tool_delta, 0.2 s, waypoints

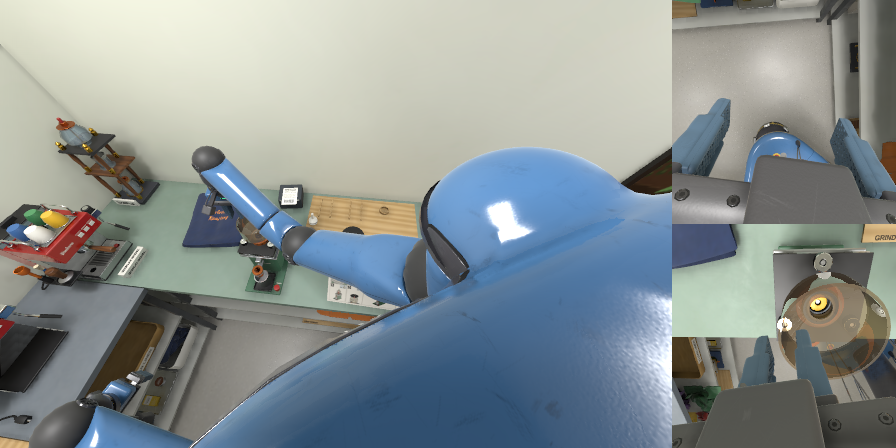R -335 598 461, -6 100 2, 100 6 5, 23. L -517 709 -37, -32 94 12, 37 1 93, 94. Base. Head -38 55. Camera 1746, 0 82 57, 100 0 0

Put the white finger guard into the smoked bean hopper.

R527534495507502486500 L500501499500500500500 B500500500
